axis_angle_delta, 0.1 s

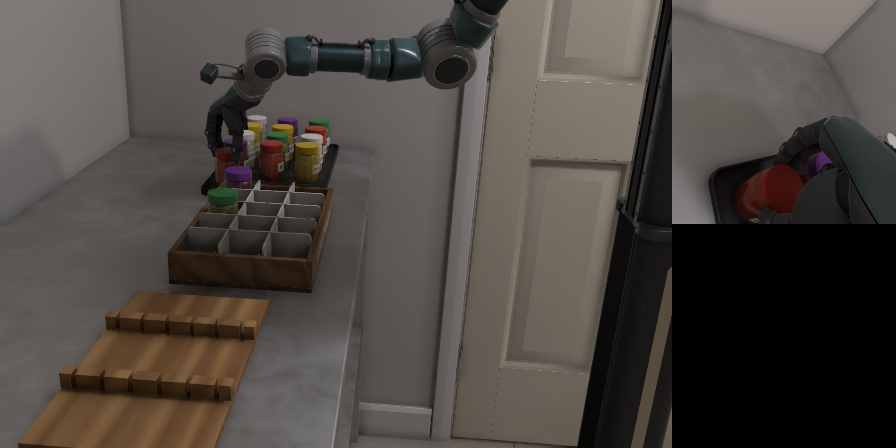R 612 -294 77, 1 0 -100, 70 -71 1, 39, tips 15 19 124, 24 73 125, 6 74 125, -10 40 63, -21 39 57. Base. Camera 316 1021 446, 6 -93 -36, -100 -8 3

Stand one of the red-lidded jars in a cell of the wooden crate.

position: 0.0 0.0 2.7; rotation: -0.12 -0.99 -0.01 0.1; gripper: 2.5; thumb: 0.1 1.3 -0.3; index: -0.1 -0.7 -0.1; middle: 0.0 -0.8 -0.2; ring: 0.0 0.0 -0.2; little: 0.0 0.1 -0.2
base: 0.0 0.0 0.0
